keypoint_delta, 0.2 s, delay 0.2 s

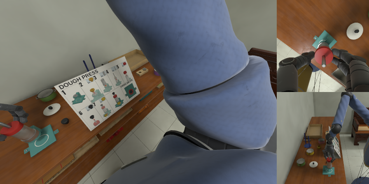R -524 374 152, 0 100 0, 12 0 99, 50, tips 0 -35 176, 15 37 178, -15 37 178. Base. Camera 1353, 0 73 69, 100 0 0

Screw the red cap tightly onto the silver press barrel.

R499500501463501538536501463t500520494i500484497m500482496
